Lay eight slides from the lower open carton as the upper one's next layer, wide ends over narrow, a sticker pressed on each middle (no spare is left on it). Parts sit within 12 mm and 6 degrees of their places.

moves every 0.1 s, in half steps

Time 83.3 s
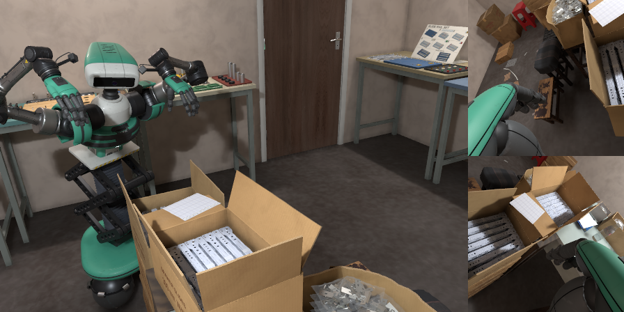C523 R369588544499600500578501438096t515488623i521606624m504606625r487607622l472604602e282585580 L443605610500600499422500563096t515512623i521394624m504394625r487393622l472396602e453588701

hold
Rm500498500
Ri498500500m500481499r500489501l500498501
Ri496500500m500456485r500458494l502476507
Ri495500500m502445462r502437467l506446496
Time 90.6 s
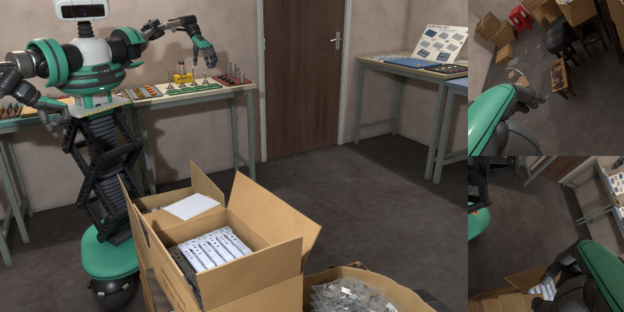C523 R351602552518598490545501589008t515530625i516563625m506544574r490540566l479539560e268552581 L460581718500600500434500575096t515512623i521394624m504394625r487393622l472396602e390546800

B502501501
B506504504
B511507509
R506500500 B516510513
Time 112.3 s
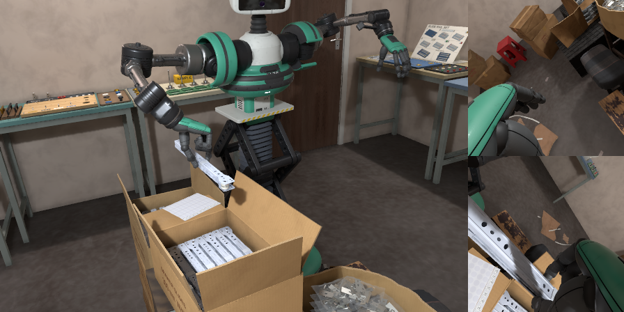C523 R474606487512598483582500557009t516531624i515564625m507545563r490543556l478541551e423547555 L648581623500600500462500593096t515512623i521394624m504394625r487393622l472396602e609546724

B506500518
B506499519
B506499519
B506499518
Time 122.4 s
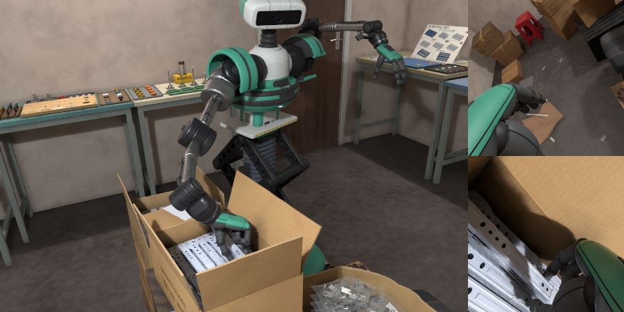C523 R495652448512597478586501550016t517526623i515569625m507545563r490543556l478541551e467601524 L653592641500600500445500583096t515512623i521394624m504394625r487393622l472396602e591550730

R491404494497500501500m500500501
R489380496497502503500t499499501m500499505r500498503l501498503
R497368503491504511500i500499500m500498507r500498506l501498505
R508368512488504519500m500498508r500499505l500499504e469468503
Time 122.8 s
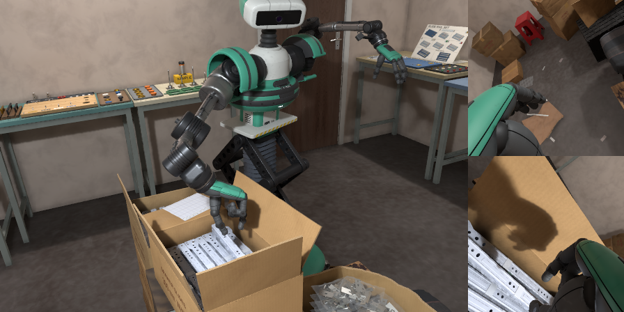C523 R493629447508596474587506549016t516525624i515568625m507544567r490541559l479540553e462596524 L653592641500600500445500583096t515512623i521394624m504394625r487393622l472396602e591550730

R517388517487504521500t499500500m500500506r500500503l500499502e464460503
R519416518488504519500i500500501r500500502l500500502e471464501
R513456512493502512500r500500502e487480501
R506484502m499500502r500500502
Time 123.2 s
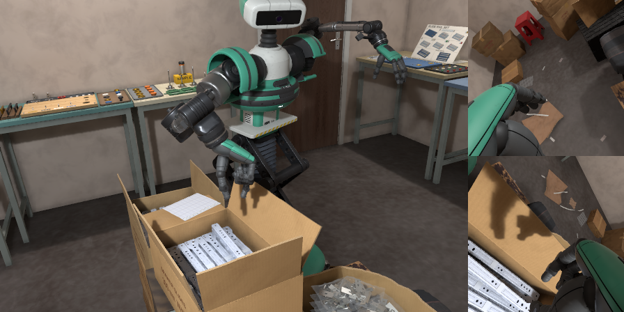C523 R496610450494594466586522545016t516525624i515568626m507543573r490541563l478539557e456589524 L653592641500600500445500583096t515512623i521394624m504394625r487393622l472396602e591550730

Ri500500499r500500502l501500502
Rr500500502
Rr500500502
Rl500500501
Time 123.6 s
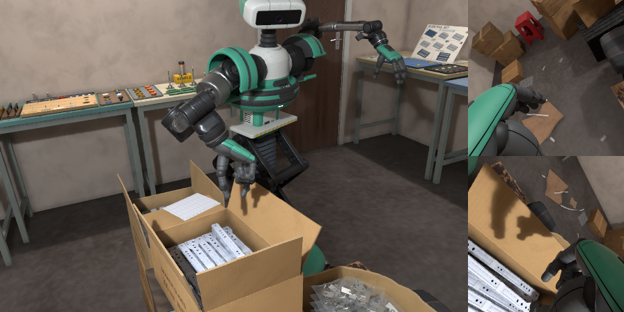C523 R496610450494594467586522545016t516525624i515568625m506543574r490541565l479539559e457589524 L653592641500600500445500583096t515512623i521394624m504394625r487393622l472396602e592550730

Rl500500501 B498500496
B493501485
B487503470
B480504455
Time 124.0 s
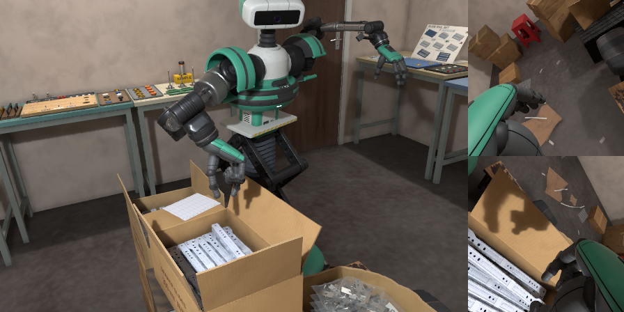C523 R487611453492594467588522542016t516525624i515568625m506543574r490541566l479539559e451589530 L652592637500600500448500586096t515512623i521394624m504394625r487393622l472396602e594550729

B475505443
B471507434
B469508429
B469507428
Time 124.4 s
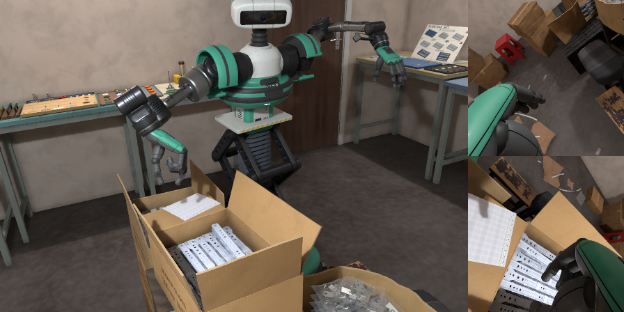C523 R448610474487594469595521525016t516525624i515568625m506543574r490541566l479539559e427589556 L645592624500600500465500594096t515512623i521394624m504394625r487393622l472396602e606550725

B471506432
B474506441
B479505452
R503500499 B485503466
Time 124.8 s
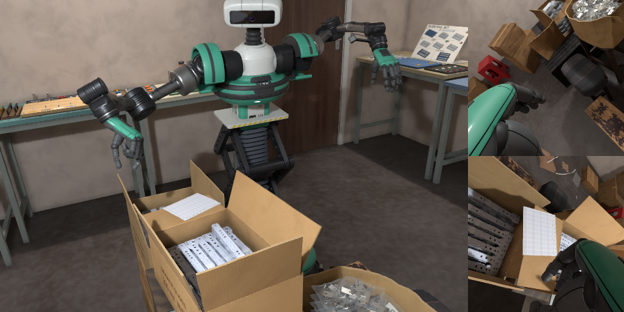C523 R417610500482594471597521508016t516525624i515568625m506543574r490541566l479539559e410589584 L636592614500600500482500598096t515512623i521394624m504394625r487393622l472396602e615550720

B492501482
hold
hold
hold
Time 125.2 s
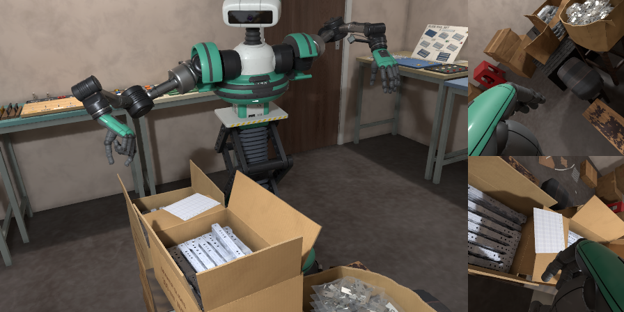C523 R412610505481594472598521505016t516525624i515568625m506543574r490541566l479539559e408589589 L635592611500600500485500599096t515512623i521394624m504394625r487393622l472396602e617550718

hold
hold
R519526518505494498500i500501500e491506516
R539556533511486494500t500506499i500496499m500500499e485514531
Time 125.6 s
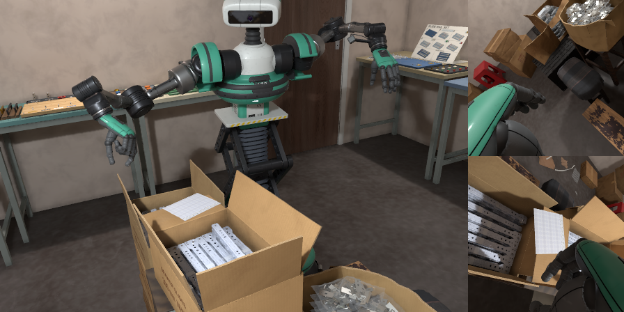C523 R413612507481595473598521506016t515525624i515568625m506543574r490541566l479539559e407590590 L635592612500600500485500599096t515512623i521394624m504394625r487393622l472396602e617550718

R554582548515480491500t500501500i499500500m501500500e488530534
R564594556517478490500t500506499i500495499m500500499e498544532
R569602560519476490500t501513497i502488497m500500497r500500497l500500498e504550527
R569602560521476491500t500501500i500499500m500501500r500499500l501500500
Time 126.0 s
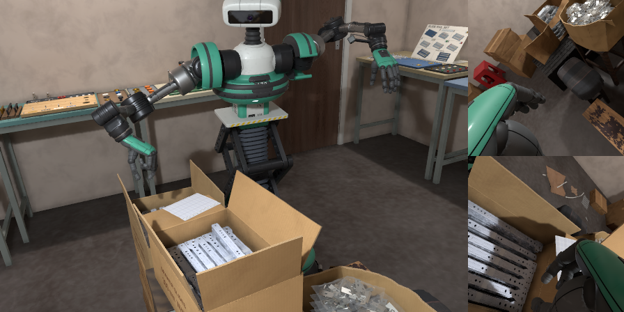C523 R427631518491598482596513524006t516532623i516563624m506543573r490541565l479539559e406598597 L635592612500600500485500599096t515512623i521394624m504394625r487393622l472396602e617550718

R568602562521476491500t499495501i499505501m500500501l500500501
R567602559521478491500t499491502i498508502r500500502
R561608552518482492500m500500501
R554610543515486495500
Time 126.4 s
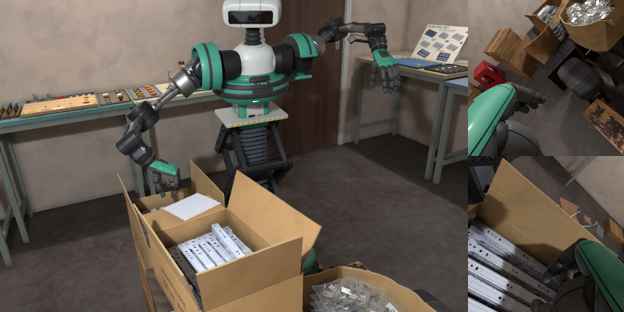C523 R441654531499600496592503540013t515527624i515567625m506543574r490540566l478539560e410608601 L635592612500600500485500599096t515512623i521394624m504394625r487393622l472396602e617550718

R538602528510492497500
R522582515503496499500
R509546506500498500500
R501516503
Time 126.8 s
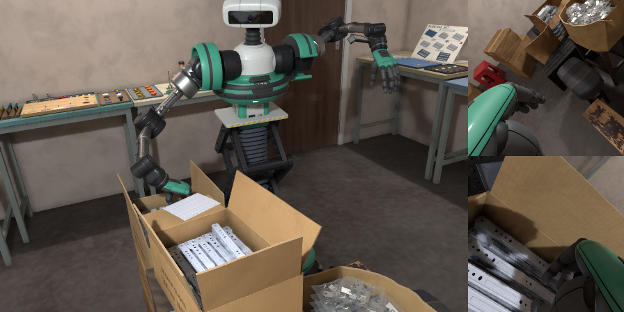C523 R447671535500600500590500544014t515526624i515567625m506544574r490540566l478539560e414614601 L635592611500600500485500599096t515512623i521394624m504394625r487393622l472396602e617550718

R500500500
hold
R501504498
R501528496
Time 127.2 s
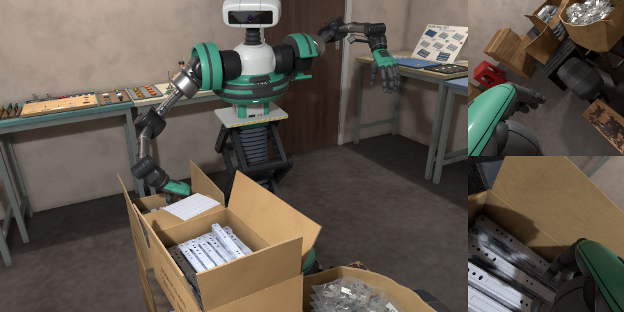C523 R447671535500600500590500544014t515526624i515567625m506544574r490540566l478539560e414614601 L635592612500600500485500599096t515512623i521394624m504394625r487393622l472396602e617550718

R502552494
R502554494500498500500
R501542496
R502528501
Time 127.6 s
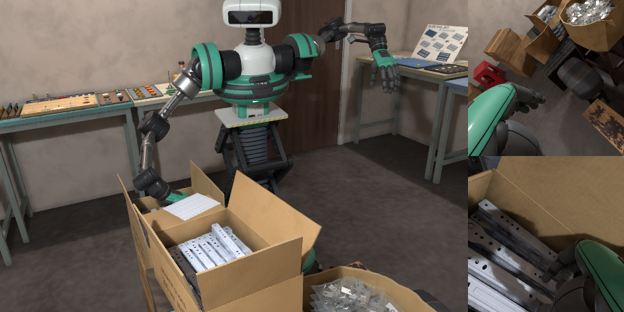C523 R447682534500600500589500545014t515526624i515567625m506544574r490540566l478539560e418617599 L635592611500600500485500599096t515512623i521394624m504394625r487393622l472396602e617550718

R507518505
R512512507
R513516510
R510524506
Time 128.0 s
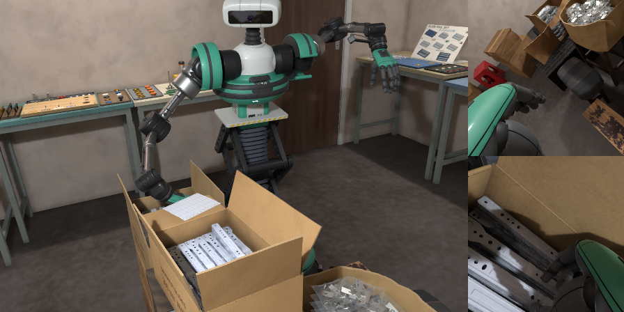C523 R448683534499600499590501544018t515522624i515567625m506544574r490540566l478539560e419618600 L635592612500600500485500599096t515512623i521394624m504394625r487393622l472396602e617550718

R505530504
R502530505t500506500
Rt499507500
hold
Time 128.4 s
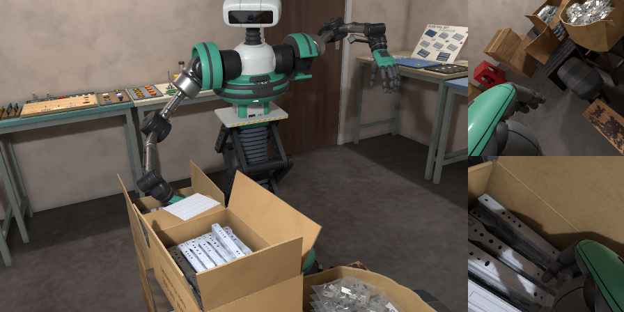C523 R449686535499600499589502545016t515524624i515567625m506544574r490540566l478539560e419619600 L635592612500600500485500599096t515512623i521394624m504394625r487393622l472396602e617550718

Rt500506500
Rt501500500
Rt500501500i500501500
Rt501515496i502486497m500500499r500500499l501500498
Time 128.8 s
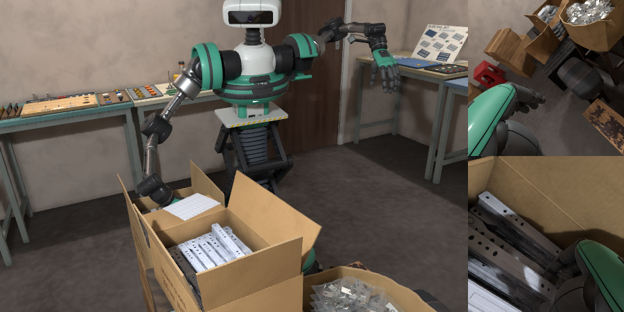C523 R449687535500600500589500545013t515528624i515568625m506544574r490540566l478539560e420619600 L635592612500600500485500599096t515512623i521394624m504394625r487393622l472396602e617550718

Rt503530488i505471489m500500497r500500497
Rt505540480i507462481l501500497
Rm500500497r500500497
Rt505539480i507462480m500500497r500500497l501500497
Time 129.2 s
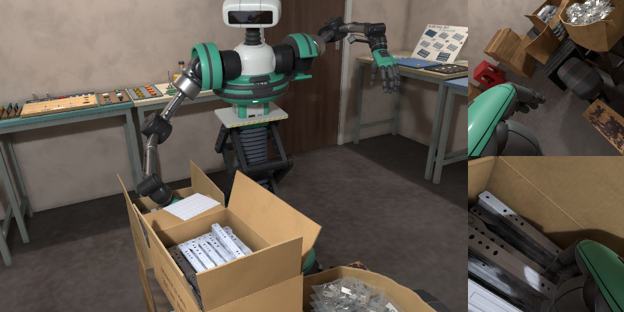C523 R449687535500600500590500545008t515532624i516565625m507544571r490540564l479539557e420619600 L635592612500600500485500599096t515512623i521394624m504394625r487393622l472396602e617550718

Rm500500497r500500497
Ri507461480m500500497r500500497l500500498
Rm500500497r500500497l500500498
R500484500
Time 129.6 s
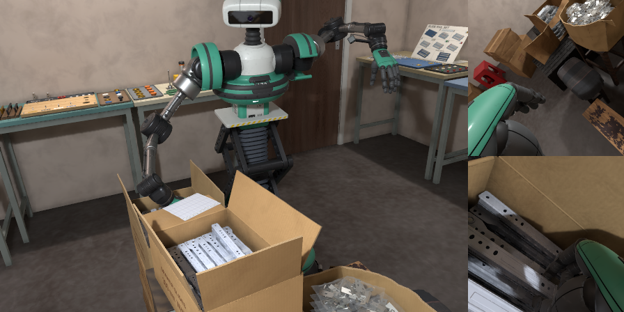C523 R449687535500600500590500545008t515532624i516566625m507544567r490540560l479539554e420619600 L635592612500600500485500599096t515512623i521394624m504394625r487393622l472396602e617550718

R498456499m500500497r500501497l500501498
R494426498
R492402499
R484402513m500501498r500501499l500501499
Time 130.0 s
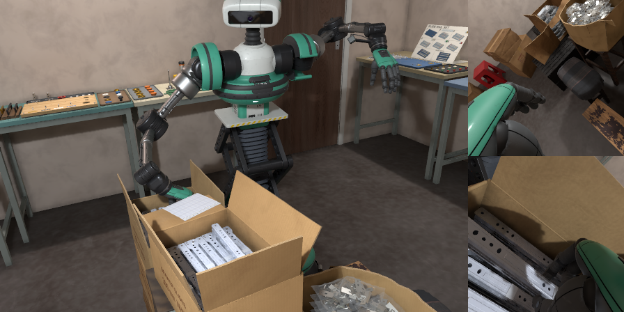C523 R448673535500600500590500545008t515532624i516566625m507544564r490541557l479540552e415615601 L635592611500600500485500599096t515512623i521394624m504394625r487393622l472396602e617550718

R471420540
R459440563
R454452576t505538481r499501499l500501499
R458444573
